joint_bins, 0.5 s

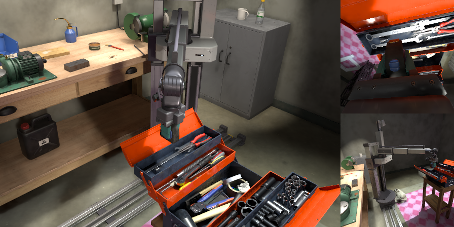R joints 5 215 215 0 -90 132, 878 -67 303, 0 -1 -100, -68 73 0, 32. Torso joints 716. Base. Camera 1835 -116 950, -86 4 -51, 3 100 4

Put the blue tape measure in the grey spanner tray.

128 128 128 128 128 128 3 100 128 128 128
